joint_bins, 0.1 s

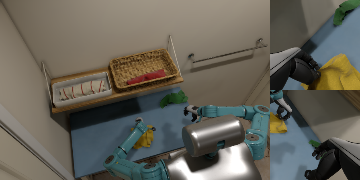R joints 61 53 -73 132 36 -74 59, 418 -154 183, 0 0 -100, 95 33 0, 44, tips 15 17 124, 21 76 125, 4 77 125. L joints 42 36 -62 98 19 -64 56, 507 167 45, 0 -1 -100, -100 7 0, 0, tips 16 -42 122, 22 -57 124, 3 -56 124. Torso joints 352. Base. Camera -164 346 1386, 60 -14 -79, -27 -96 -3

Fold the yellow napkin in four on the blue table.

128 128 128 128 128 128 128 117 128 128 128 128 128 128 128 128 128 129 125 128 122 128 131 126 0 128 128 128 128 128 128 128 128 128 128 128 128 128
